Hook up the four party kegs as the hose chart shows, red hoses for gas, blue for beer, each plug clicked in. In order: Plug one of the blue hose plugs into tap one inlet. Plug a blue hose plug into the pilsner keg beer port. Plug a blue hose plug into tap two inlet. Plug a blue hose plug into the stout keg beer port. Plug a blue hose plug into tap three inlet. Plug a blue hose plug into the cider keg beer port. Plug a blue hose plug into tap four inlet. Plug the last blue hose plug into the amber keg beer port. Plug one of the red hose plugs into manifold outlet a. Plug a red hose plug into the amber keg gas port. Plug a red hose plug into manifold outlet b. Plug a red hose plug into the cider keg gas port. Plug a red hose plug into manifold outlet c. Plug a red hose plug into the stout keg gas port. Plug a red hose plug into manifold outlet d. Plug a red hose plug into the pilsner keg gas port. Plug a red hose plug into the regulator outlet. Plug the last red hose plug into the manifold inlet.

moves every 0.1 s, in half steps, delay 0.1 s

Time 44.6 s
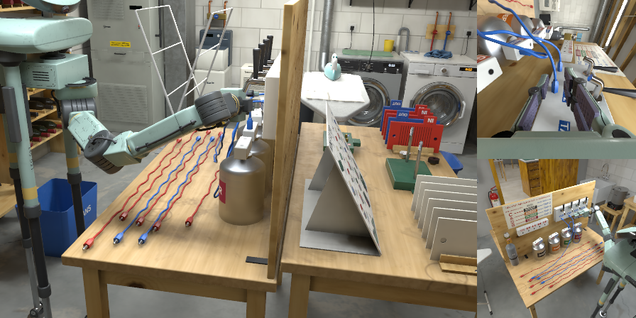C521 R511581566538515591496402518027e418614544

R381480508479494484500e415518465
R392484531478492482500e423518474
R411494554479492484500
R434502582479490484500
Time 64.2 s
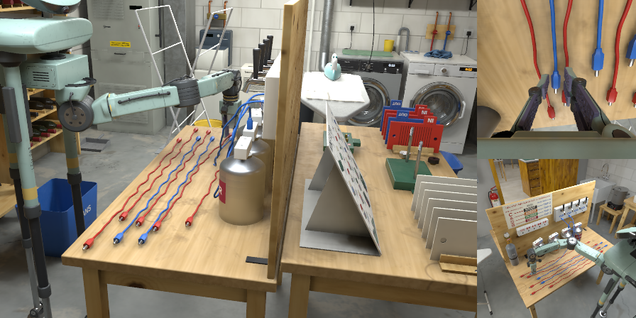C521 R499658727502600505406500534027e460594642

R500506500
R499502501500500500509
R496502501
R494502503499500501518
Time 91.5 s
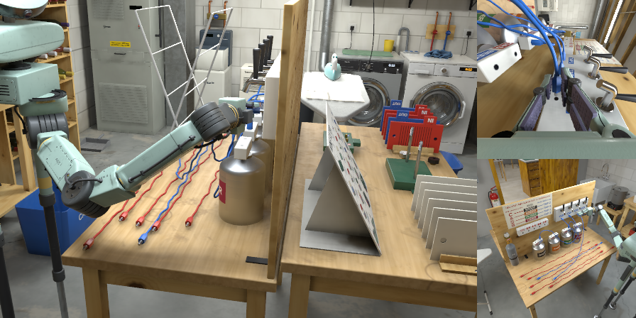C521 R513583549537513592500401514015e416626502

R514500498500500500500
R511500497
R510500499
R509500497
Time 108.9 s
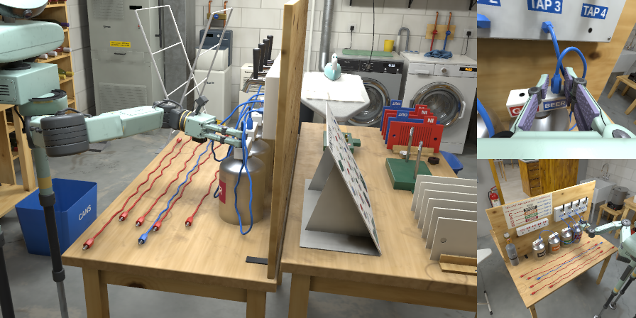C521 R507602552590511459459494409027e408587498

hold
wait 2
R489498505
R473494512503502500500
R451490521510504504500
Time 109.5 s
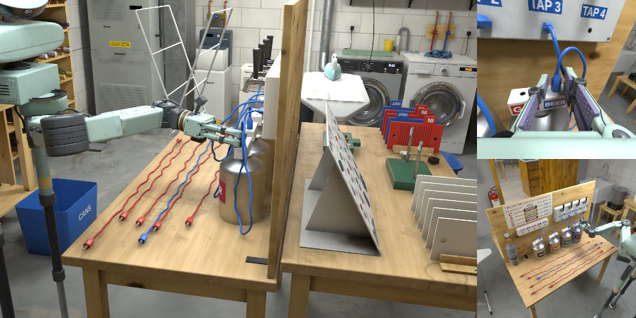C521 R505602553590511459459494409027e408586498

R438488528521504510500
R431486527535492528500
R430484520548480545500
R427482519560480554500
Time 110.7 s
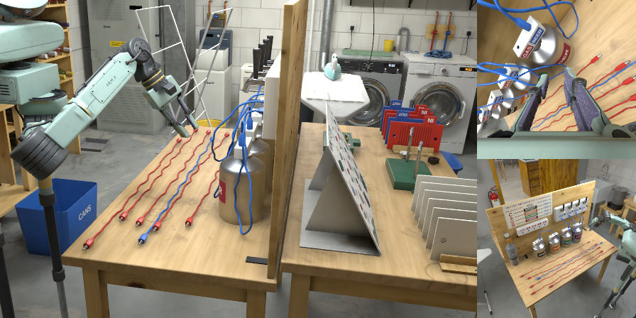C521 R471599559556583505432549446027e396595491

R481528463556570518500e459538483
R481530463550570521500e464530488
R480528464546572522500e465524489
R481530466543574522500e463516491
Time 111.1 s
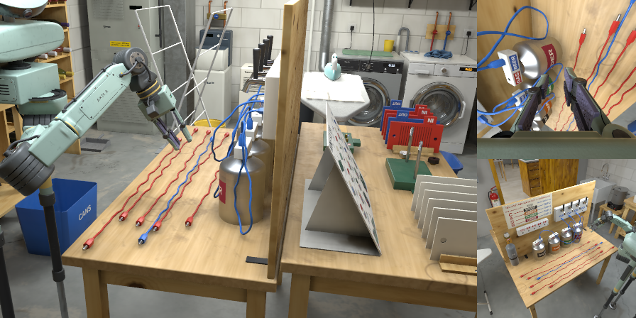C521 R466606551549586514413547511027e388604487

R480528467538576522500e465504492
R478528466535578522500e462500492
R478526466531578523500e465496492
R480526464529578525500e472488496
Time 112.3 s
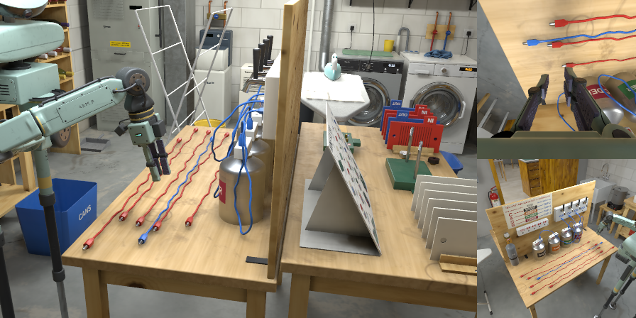C521 R454622529521598501532492594027e367592486

R480520464502586514500e487462510
R480518464498584513500e490462510
R481518463497588511500e491458511
R481522466493590507500e493458513
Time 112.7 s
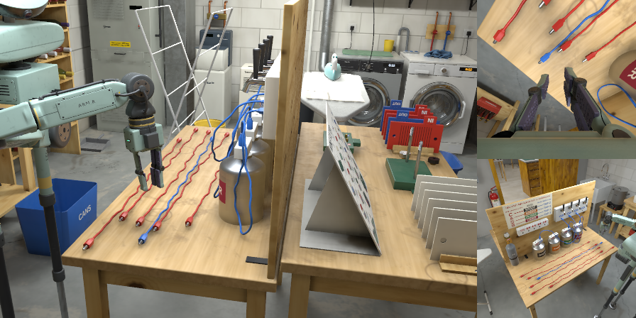C521 R450626522509599493581497559027e365584488

R482528470490586504500e500476508
R484534477486582500500e503484506
R488538484483572497500
R493536493487550498500
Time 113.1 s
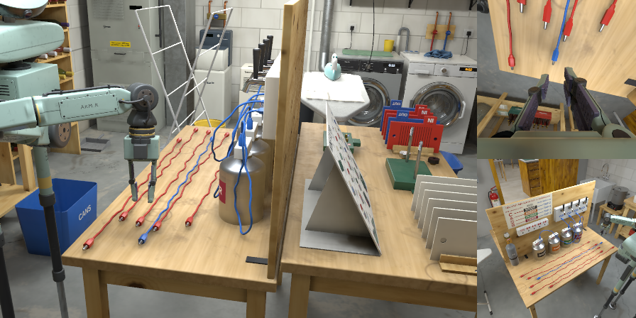C521 R446632516500599483600501502027e364578490

R496530498494528500500
R499518499500512500500
R500506500
hold
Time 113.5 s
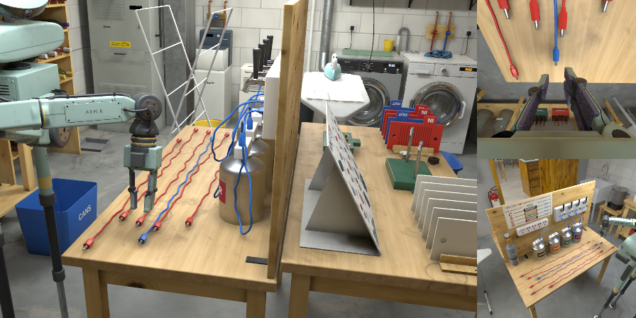C521 R445637515496598479599500484027e366577490

hold
R501512504
R500530508
R501556516500498500500
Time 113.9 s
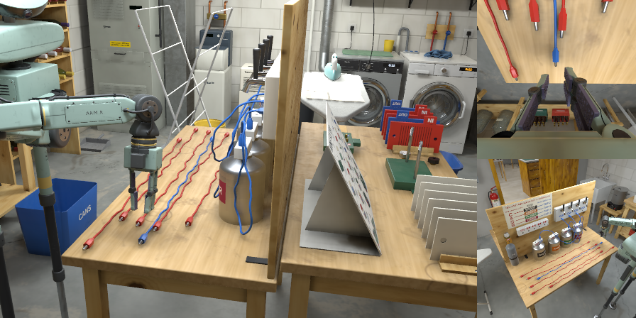C521 R446638516496598480599500484027e366577490

R501574518e514526492
R501580518500498500500e513526490
R500572514499498499500
R500554508
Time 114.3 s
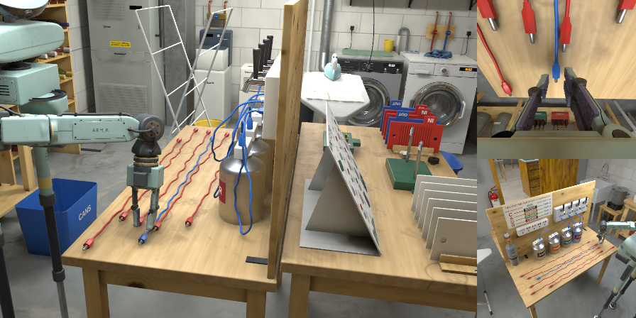C521 R446653519496598479599500485027e369582488

R501540504501498499500
R500524500
R500514500
hold
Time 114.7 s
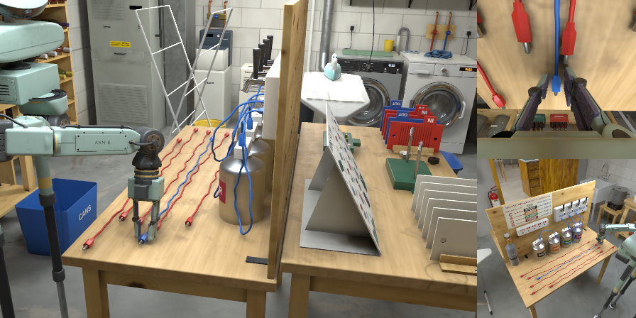C521 R446661520497598479599500486027e371587487

hold
R500502500500500500473
hold
hold
hold
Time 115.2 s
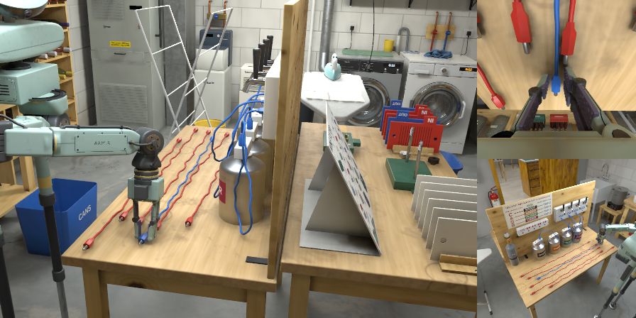C521 R446661520498598479599499486024e370588487

hold
hold
hold
hold
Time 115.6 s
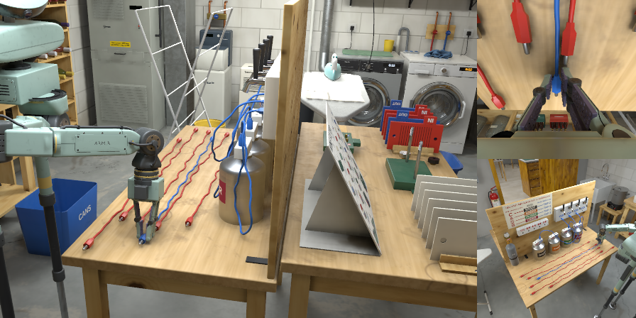C521 R446661520498598480599499486016e371588487

hold
hold
R501492499
R503480500503498500500
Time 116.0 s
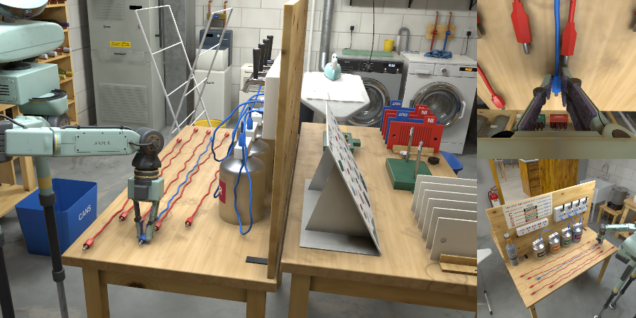C521 R446661520498598480599500486015e371588487

R506460500509492497500
R508444500516486496500
R511428503523480492500e460500499
R511418509531474489500e453508497
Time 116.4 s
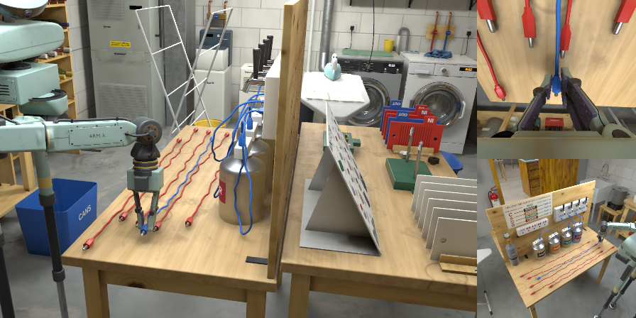C521 R447652520501599487600498493015e367587487

R507412510536470485500
R501412513539470483500
R495412515539470480500
R492410518540470478500
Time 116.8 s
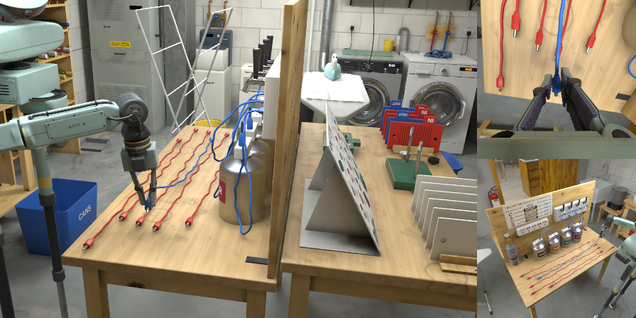C521 R448634523512598513598486512015e358591486

R491412517539470477500e477544497
R491412517537472475500
R490412518536474474500
R490412518537474473500
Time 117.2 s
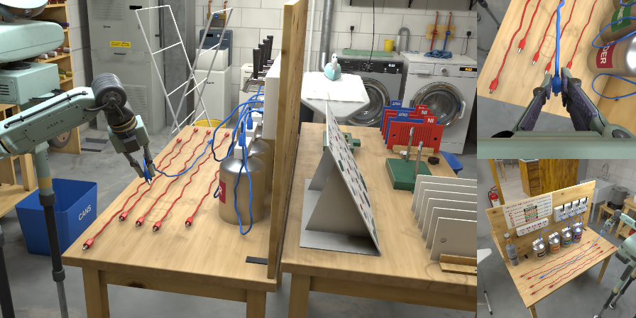C521 R446615526523588541590465525015e353600486

R491412517538474470500
R494416517536476468500e511540497
R507420516533476465500
R525430512529476464500
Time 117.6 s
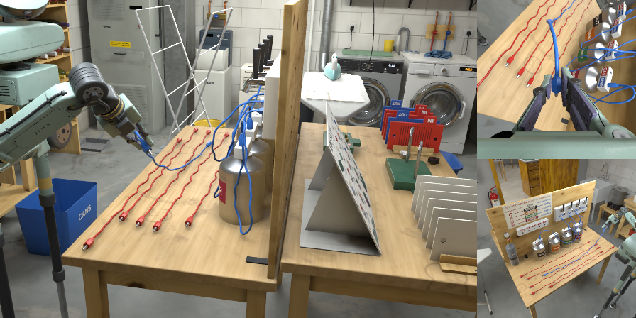C521 R445599529530572563578443528015e354609485

R551444507526478461500
R572460503524478458500
R588470499519480457500e586544506
R599474497517480454500e592538512
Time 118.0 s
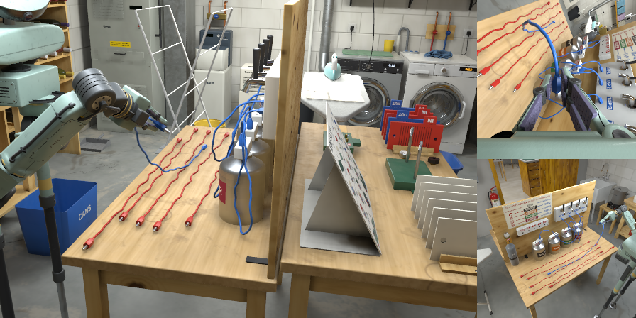C521 R455586530535547581550418526015e365618485

R602478497514484454500e590530516
R605484494515488455500e589530521
R609488493514490459500e590522525
R612492490512492466500e594510529
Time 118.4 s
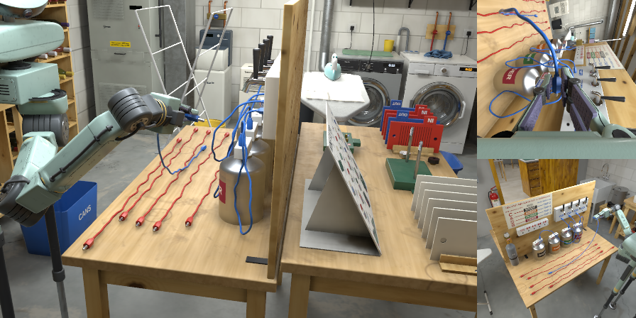C521 R473582529536529589523405522015e384624488

R612498487509496475500e588494529
R606504484508500482500e579480527
R592506487504502490500
R574504490503502494500
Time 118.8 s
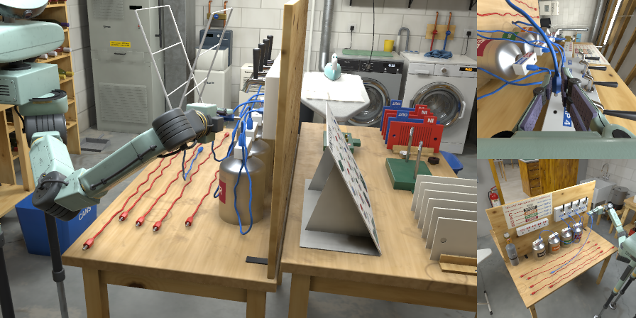C521 R496582527536515592503401515015e403623494

R548502493
R528500495
hold
R503500500
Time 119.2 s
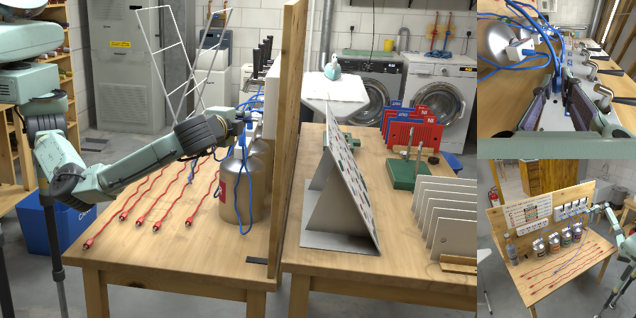C521 R507582525537512592500401513015e411619498

hold
hold
R500500500
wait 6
R501500499
R509500497
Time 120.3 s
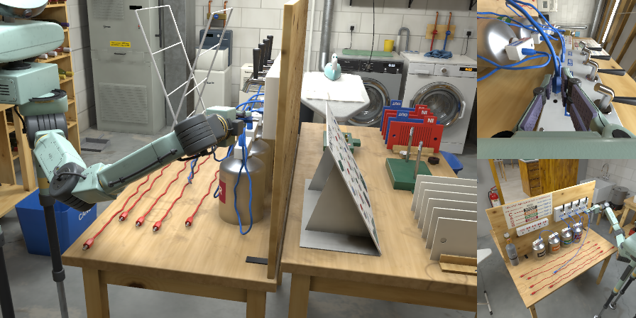C521 R507582525537513592500401514015e411619498

R516502496
R518502496
R517500498
R514498498
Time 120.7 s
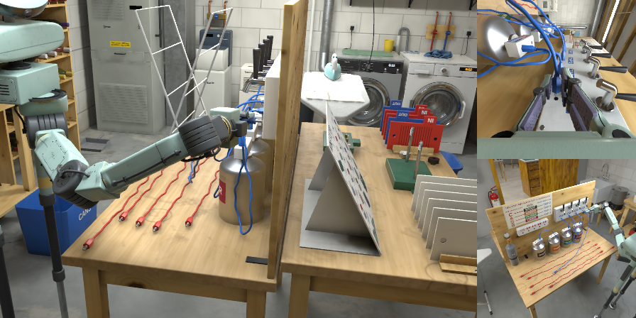C521 R510583524537513592500401513015e414617499

R511500497
R510500499
R507500499
R506500500
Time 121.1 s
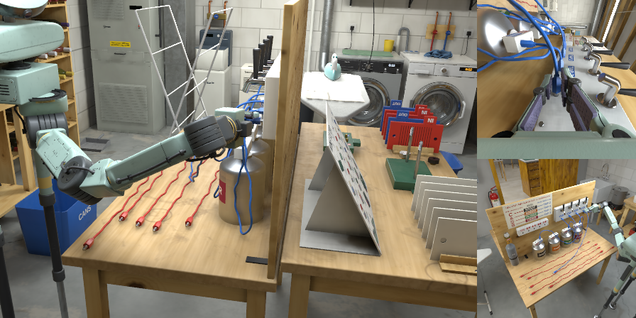C521 R512583524537513592500401514015e416616500

hold
hold
R507502499
R513502499
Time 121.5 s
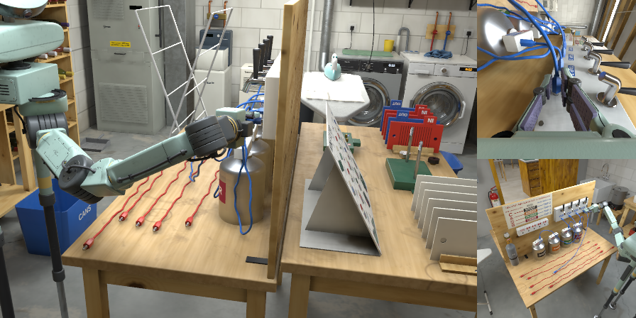C521 R513582524537513592500401514015e416615501

R516502499500502500500
R516502499
R516502499500504500500
R520504498
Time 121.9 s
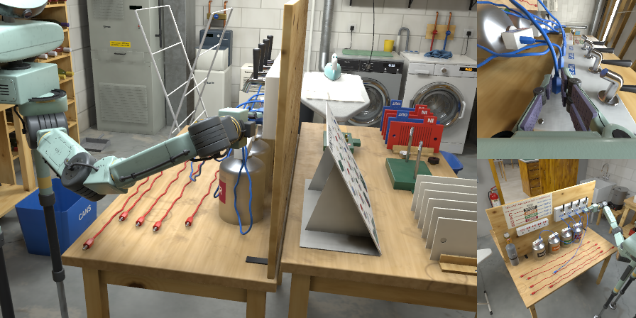C521 R514583523537513592500401514015e418614502

R523504498501506501500
R524504496
hold
hold
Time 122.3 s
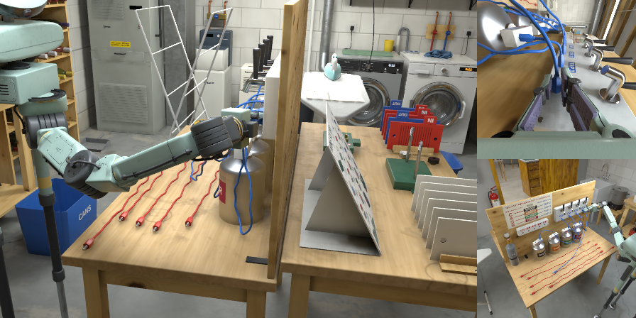C521 R515582523537513592500401514015e419613503

R508504500500504500500
R501502501500502500512
R501500501500500500500
R501500501
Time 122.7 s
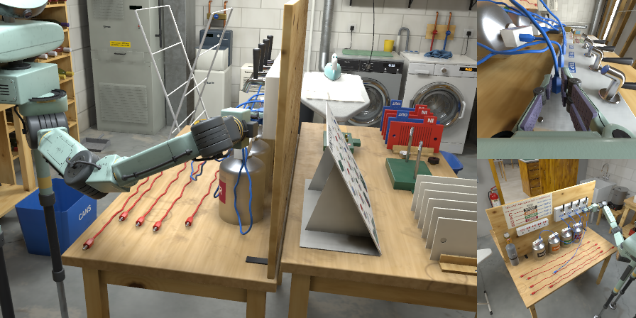C521 R515583523537513592500401514015e419613502

hold
hold
hold
hold
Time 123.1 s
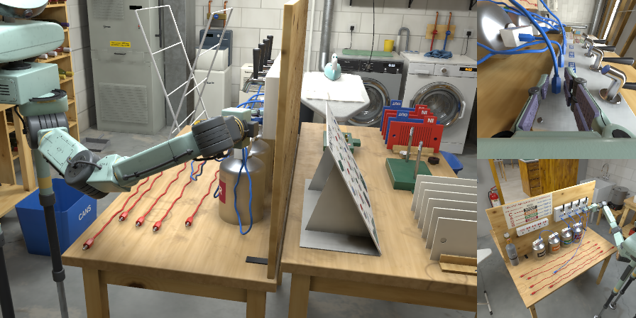C521 R516582524537513592500401514027e419613503

hold
R493500493
R485498484e485496490
R465494472497500497500
R447490468494500494500
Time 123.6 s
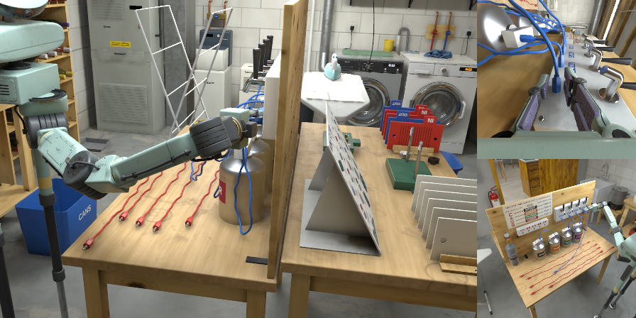C521 R515583523537513592500401514027e418613502

R422486470492498491500
R402484478486496488500
R384480491481494485500e419522461
R380480507478492482500e415522465
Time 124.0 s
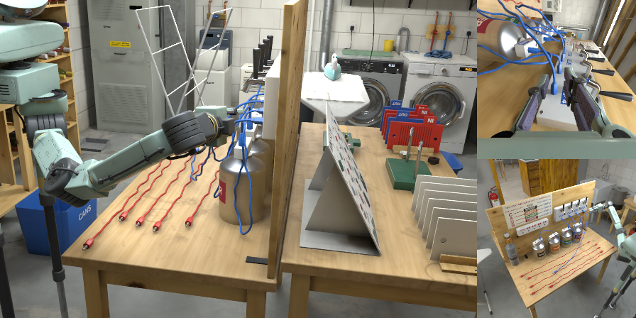C521 R503580517537515592496402518027e408616495

R393486530475490482500e428518474
R412496553474490481500
R439506583468488481500
R461512604468486481500
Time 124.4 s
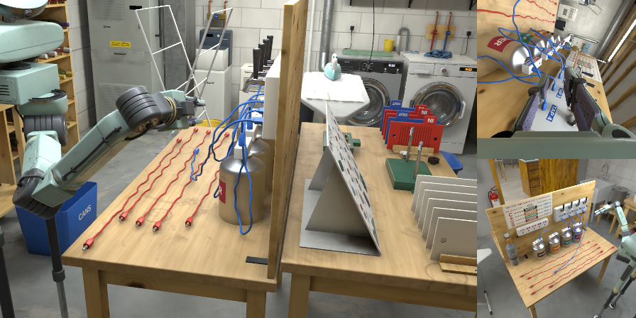C521 R478577522536527589481409536027e392621489

R477516621466484482500e504500502
R484520628466484482500e513486502
R485520630465482484500e524480505
R484522631465482484500e537476509
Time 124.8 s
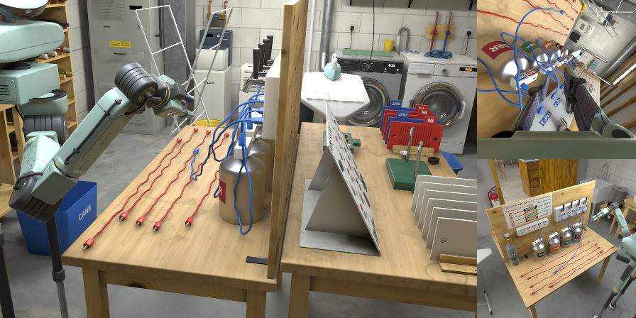C521 R472580541533541585467421551027e392621489

R485522633466480482500e541466511
R485522633468480484500e546458514
R485520633466478485500e559446521
R485520630468478486500e562438527
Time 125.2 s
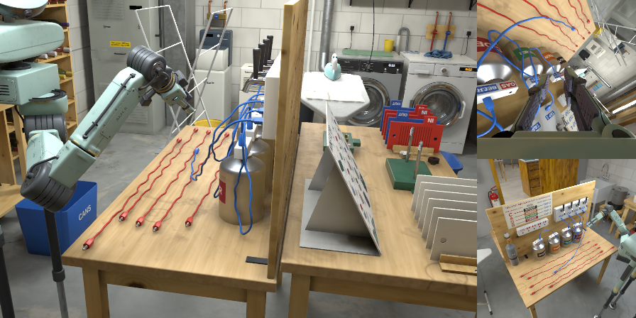C521 R468585571528559575449442564027e400615491

R484520631468476486500e573434539
R485520630469476488500e577430549
R485522630471474489500e579426560
R486522627471474489500e577422573
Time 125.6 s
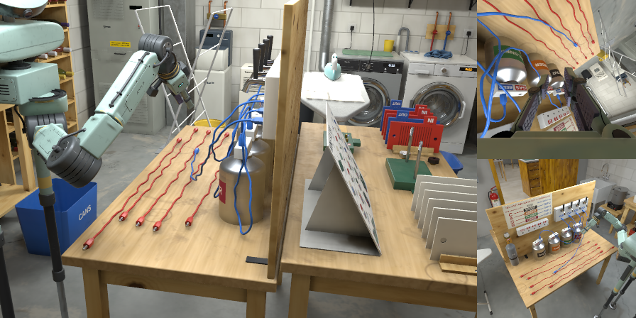C521 R465589598523573564434463566027e414601499

R484518628472472491500e578420588
R486520627472472491500e577426601
R490528628473472492500e574434612
R493536626475474494500e566448616
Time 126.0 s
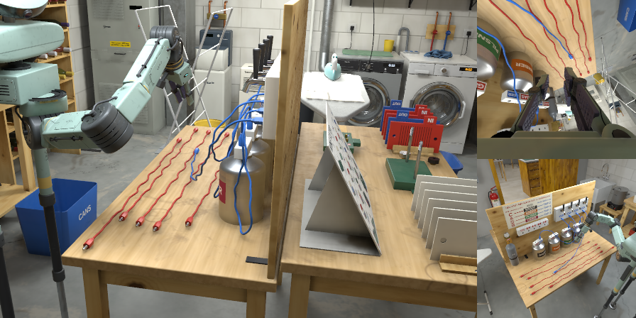C521 R462593621517583553422479559027e430585516

R499546617479476495500e558464616
R503554613479476495500e552478619
R511564611480476497500e547492619
R513570612482476498500e542502626
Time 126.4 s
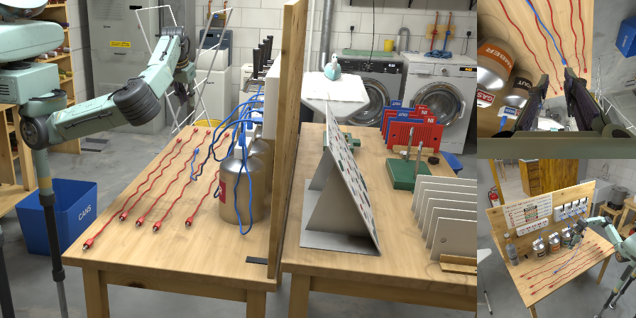C521 R461603649511592538411493544027e442576541

R513572609483478500500e534510625
R511572608484476498500e527518629
R512576605484476498500e519526628
R513578595484478498500e511532619
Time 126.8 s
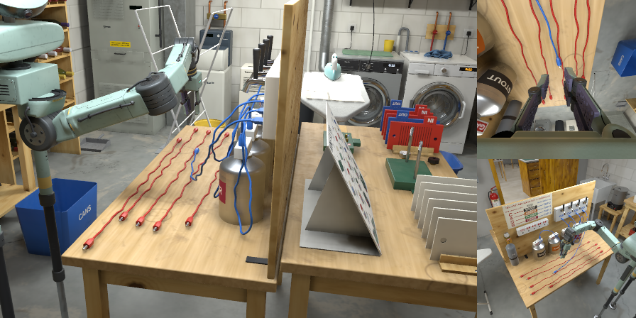C521 R463615669507596528405497531027e450578567

R511576575486480500500e505532601
R507570554487482501500e500530575
R505556531492486500500
R504540513496492498500
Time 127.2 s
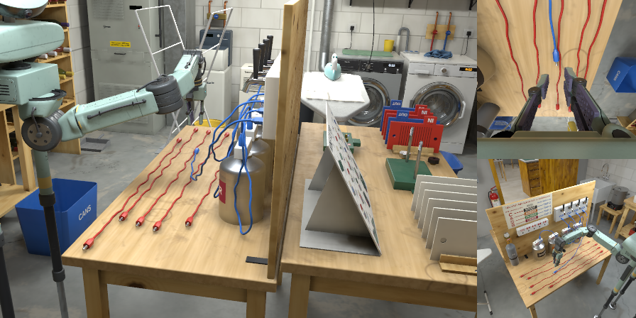C521 R465632687502599517401500514027e451584589

R503520503
R501508499500500500500
hold
hold
